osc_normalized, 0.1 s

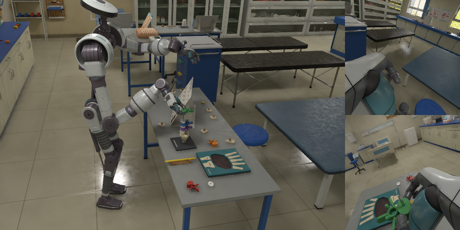R 606 -242 255, 76 -11 -64, -15 -99 -1, 20, tips 24 30 133, 25 85 135, 9 55 79. L 693 402 397, 66 -25 -70, -34 -94 0, 31, tips 24 -23 135, 24 -94 137, 9 -54 93. Base. Camera 607 -2115 1210, -4 89 -46, 100 6 3

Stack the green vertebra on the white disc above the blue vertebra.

[-0.006, -0.001, -0.055, 0.000, 0.000, 0.000, 0.92, 0.000, 0.000, 0.000, 0.000, 0.000, 0.000, 0.000, 0.000, 0.000, 0.000, 0.000, 0.000, 0.000, 0.000, 0.000, 0.48, 0.000, 0.000, 0.000, 0.000, 0.000, 0.000, 0.000, 0.000, 0.000, 0.000, 0.000, 0.000]
